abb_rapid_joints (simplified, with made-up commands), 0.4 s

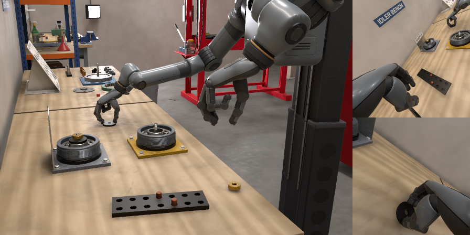R joints 19 37 -29 80 22 -49 33, 639 -321 21, 0 0 -100, 100 -6 0, 35, tips 15 17 123, 25 68 124, 6 70 124, -14 42 57. L joints 43 141 -71 133 145 -24 -43, 364 454 263, 0 -1 -100, -94 35 -1, 22, tips 17 -27 123, 25 -66 125, 6 -66 125, -13 -40 66. Torso joints 785. Camera 574 1158 492, -15 -94 -30, -99 15 0
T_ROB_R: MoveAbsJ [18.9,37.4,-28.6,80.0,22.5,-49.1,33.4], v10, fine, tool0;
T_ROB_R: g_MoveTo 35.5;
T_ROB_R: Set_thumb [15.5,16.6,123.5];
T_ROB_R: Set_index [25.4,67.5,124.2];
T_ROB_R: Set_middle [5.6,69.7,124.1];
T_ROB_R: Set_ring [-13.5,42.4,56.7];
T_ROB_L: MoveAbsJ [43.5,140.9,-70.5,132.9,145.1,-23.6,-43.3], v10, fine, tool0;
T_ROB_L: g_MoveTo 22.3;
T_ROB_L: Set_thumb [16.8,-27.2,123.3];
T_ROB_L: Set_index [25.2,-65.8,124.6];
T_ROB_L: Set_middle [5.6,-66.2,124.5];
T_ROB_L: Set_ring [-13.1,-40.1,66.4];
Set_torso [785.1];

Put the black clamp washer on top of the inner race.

T_ROB_R: MoveAbsJ [18.7,39.2,-27.2,85.1,24.0,-53.8,33.4], v80, fine, tool0;
T_ROB_R: g_MoveTo 20.9;
T_ROB_R: Set_thumb [19.4,46.7,115.9];
T_ROB_R: Set_index [24.4,53.0,119.7];
T_ROB_R: Set_middle [5.6,55.3,118.7];
T_ROB_R: Set_ring [-13.4,42.5,56.6];
T_ROB_L: MoveAbsJ [43.6,141.0,-70.6,132.9,145.2,-23.7,-43.5], v10, fine, tool0;
T_ROB_L: g_MoveTo 21.9;
T_ROB_L: Set_thumb [16.8,-27.3,123.3];
T_ROB_L: Set_index [25.0,-66.0,124.7];
T_ROB_L: Set_middle [5.6,-66.2,124.1];
T_ROB_L: Set_ring [-13.3,-40.1,66.0];
